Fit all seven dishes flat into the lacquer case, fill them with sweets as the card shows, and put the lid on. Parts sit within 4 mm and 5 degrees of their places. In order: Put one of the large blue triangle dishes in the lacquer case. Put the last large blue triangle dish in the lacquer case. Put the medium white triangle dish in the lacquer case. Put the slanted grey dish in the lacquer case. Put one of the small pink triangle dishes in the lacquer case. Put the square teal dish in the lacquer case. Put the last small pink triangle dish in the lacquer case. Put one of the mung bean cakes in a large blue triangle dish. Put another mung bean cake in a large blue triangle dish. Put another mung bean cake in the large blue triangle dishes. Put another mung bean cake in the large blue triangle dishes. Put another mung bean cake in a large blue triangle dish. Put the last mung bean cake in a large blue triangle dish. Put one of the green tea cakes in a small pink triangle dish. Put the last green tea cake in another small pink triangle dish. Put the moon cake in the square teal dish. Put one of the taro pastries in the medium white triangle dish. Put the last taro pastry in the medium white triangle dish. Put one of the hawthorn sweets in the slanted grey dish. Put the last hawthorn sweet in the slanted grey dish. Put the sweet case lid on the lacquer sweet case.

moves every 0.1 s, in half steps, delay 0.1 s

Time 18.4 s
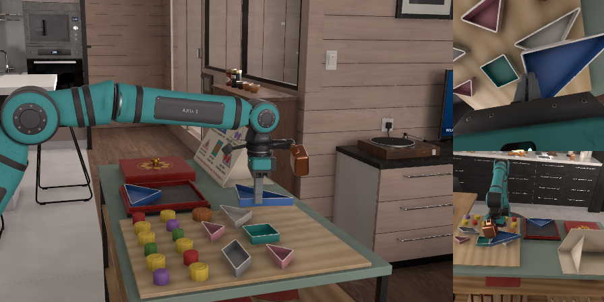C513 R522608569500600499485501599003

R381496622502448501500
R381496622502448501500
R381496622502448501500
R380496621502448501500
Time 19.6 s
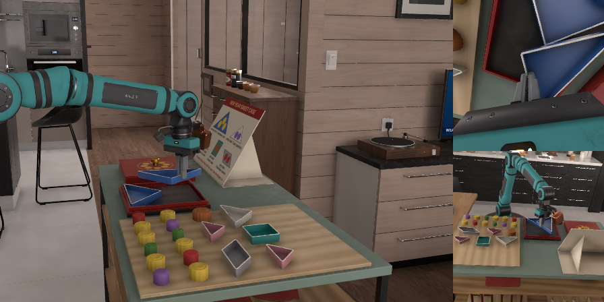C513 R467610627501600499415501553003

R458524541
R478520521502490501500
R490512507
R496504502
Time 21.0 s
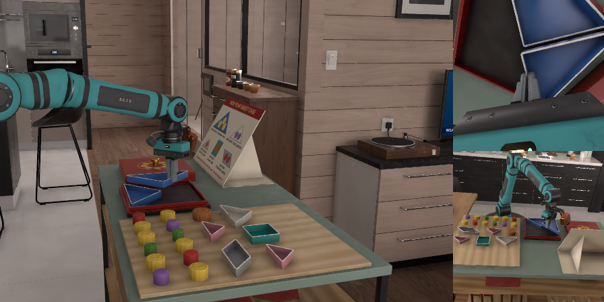C513 R462615633500600500411500546003

R498504496
R498508499
R498512499
R498512499
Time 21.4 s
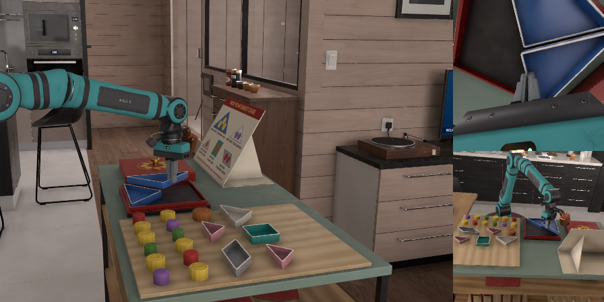C513 R462616632500600500411500546003

R498512499
R497510498
R497510498
R494510498
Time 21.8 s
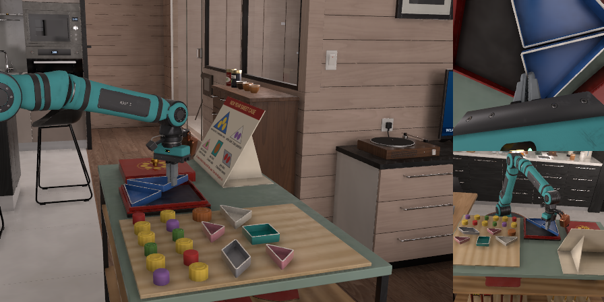C513 R462619632500600500411500546003

R491510499502500501500
R491508499
R494508498
hold
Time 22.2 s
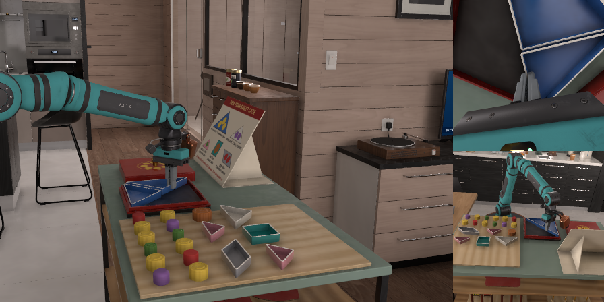C513 R461621632500600500411500546003

R498502499
hold
hold
hold
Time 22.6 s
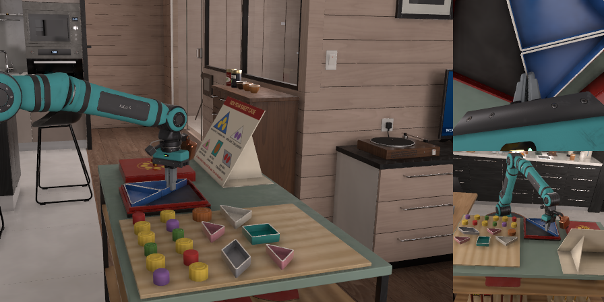C513 R461622633500600500411500546003

R497498498500500500511
hold
hold
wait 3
R498482499
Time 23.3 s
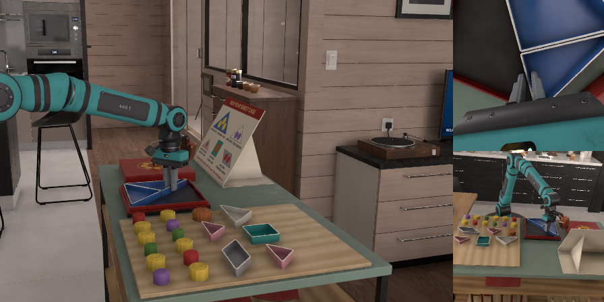C513 R461622633500600500411500546014

R501468496
R512444484500494500500
R525430464500486500500
R552432434500474500500
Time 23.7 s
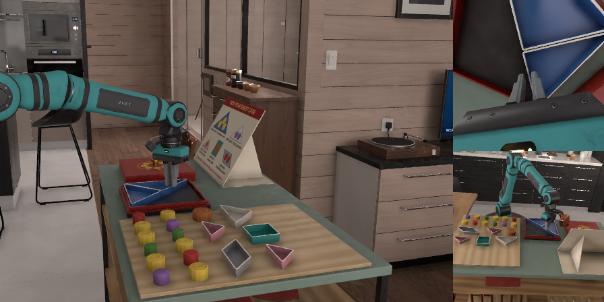C513 R462615631500600500410500544014

R576448404500464500500
R591468383500456500500
R599484374500452500500
R599492371500450500500
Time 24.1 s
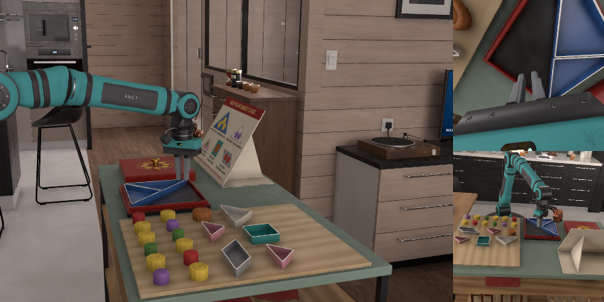C513 R475609615500600500403499523014

R599496371498450499500
R600496370498450499500
R599498371498450499500
R597502377500452500500
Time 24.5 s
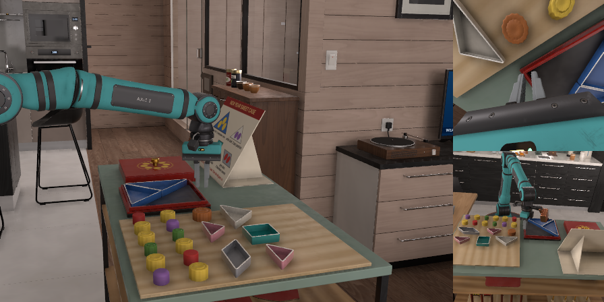C513 R491609594500600500400500495014

R588508386500456500500
R573516407498464499500
R554520428498474499500
R531520456498484499500
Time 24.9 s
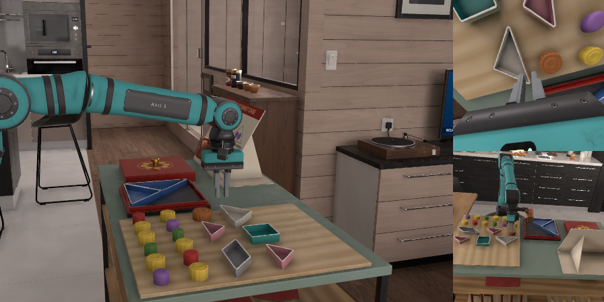C513 R504611578500600500404500473014

R517518476
hold
R501504496
hold
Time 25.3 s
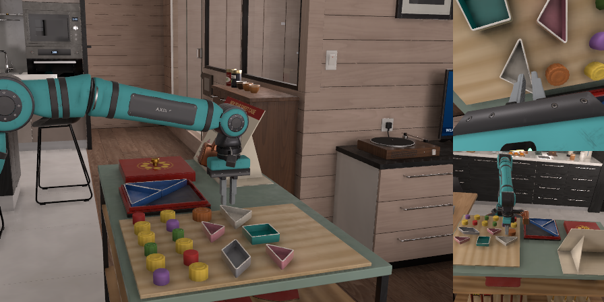C513 R507614575500600500405499470014

hold
hold
R500510497
R500524497
R500540497
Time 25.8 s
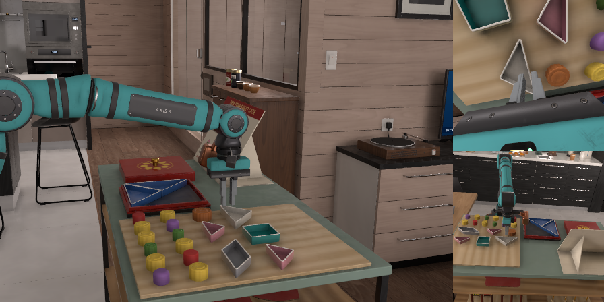C513 R507615575500600500405500470014

R497546498
R497538498
R497528498
R498514499
